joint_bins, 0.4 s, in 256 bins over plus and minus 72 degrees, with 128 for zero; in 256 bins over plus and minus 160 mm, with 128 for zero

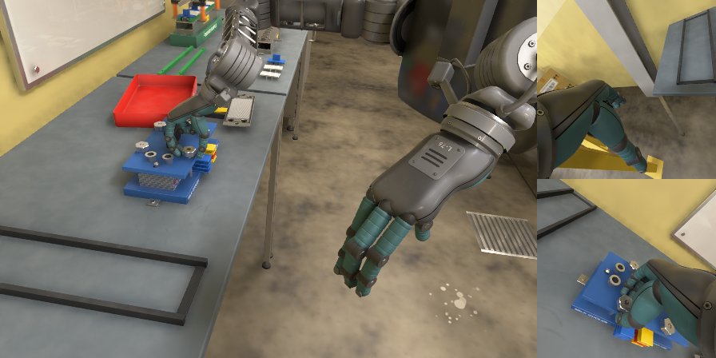R joints 85 60 -93 119 49 -95 106, 515 -289 84, 0 1 -100, 69 -72 -1, 32, tips 15 23 125, 24 70 125, 6 70 125, -10 40 66. L joints 59 56 -39 126 57 -98 51, 497 235 229, 0 0 -100, -100 0 0, 96, tips 15 12 123, 21 -106 124, 4 -106 125, -12 -107 122. Torso joints 261. Base. Camera 792 433 533, -46 -69 -56, -85 53 5

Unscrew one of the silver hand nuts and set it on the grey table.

127 115 130 115 139 106 162 62 128 126 127 128 129 128 128 125 128 128 128 128 128 128 128 128 128 128 128 255 128 128 128 128 128 128 128 128 128 128 128 128 128 128 128 128
